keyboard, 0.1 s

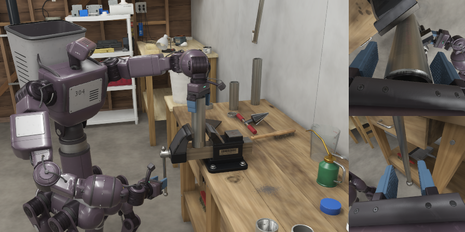R -89 808 1313, 52 18 83, 85 -6 -52, 38. L 87 478 1368, 0 100 0, -58 0 -81, 94. Camera 1613, -1 36 93, 100 3 0

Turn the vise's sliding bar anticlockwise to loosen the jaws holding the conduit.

R> d7 f12 w10 i1 e1 L> x38
